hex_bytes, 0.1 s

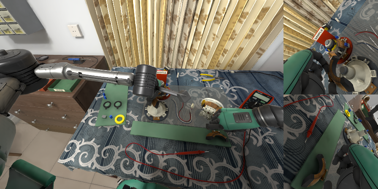R 281 434 188, 0 98 21, -99 -3 14, 23, tips 17 21 106, 17 73 107, 6 44 74, -10 40 66, -22 40 59. L 20 355 301, -14 99 9, -36 3 -93, 11, tips 17 -29 106, 18 -64 107, 6 -45 63, -10 -43 56, -22 -41 51. Base. Head 18 36. Camera 472, -5 73 68, 100 6 0

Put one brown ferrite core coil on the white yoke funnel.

800800800800800800C468008008008008008008008008008008008008008008007887DC8617E1800732FFF800800800800800800800800800800800800800800800800800800800800
